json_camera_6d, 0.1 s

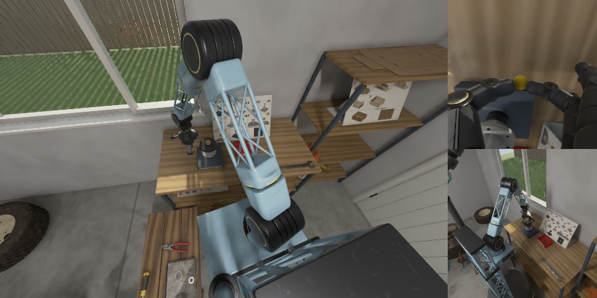R -218 -2 999, 0 60 80, -15 -79 59, 16, tips 0 -23 158, 30 94 177, 0 16 160, -30 96 176. Camera 854, 0 -60 -80
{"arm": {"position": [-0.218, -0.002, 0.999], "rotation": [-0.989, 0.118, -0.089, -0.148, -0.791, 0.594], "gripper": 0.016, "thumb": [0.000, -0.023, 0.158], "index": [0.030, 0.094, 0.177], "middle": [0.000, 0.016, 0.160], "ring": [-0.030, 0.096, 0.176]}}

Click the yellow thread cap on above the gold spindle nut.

{"arm": {"position": [-0.217, -0.021, 0.973], "rotation": [-0.989, 0.119, -0.089, -0.149, -0.790, 0.595], "gripper": 0.001, "thumb": [0.000, -0.015, 0.154], "index": [0.030, 0.094, 0.177], "middle": [0.000, 0.004, 0.154], "ring": [-0.030, 0.096, 0.176]}}
